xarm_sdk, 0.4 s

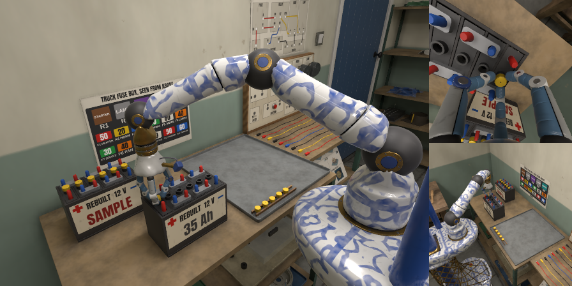R 508 362 181, -4 -1 -100, 0 100 -1, 22, tips 0 -19 146, 17 9 146, -16 9 146. Base. Camera -104 615 666, 71 -55 -45, -63 -77 -4
arm.set_servo_cartesian([508.3, 362.1, 180.7, -179.4, -2.3, 179.9])
arm.set_gripper_position(131)
arm.move_thumb(0.0, -18.9, 146.2)
arm.move_index(16.7, 9.4, 145.7)
arm.move_middle(-16.2, 9.4, 146.3)
base.move(0.0, 0.0, 0.0)

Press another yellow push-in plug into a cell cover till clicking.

arm.set_servo_cartesian([507.8, 361.6, 189.1, -179.4, -2.3, 179.9])
arm.set_gripper_position(178)
arm.move_thumb(0.0, -22.6, 146.2)
arm.move_index(19.6, 11.3, 145.7)
arm.move_middle(-19.5, 11.6, 146.3)
base.move(0.0, 0.1, 0.0)
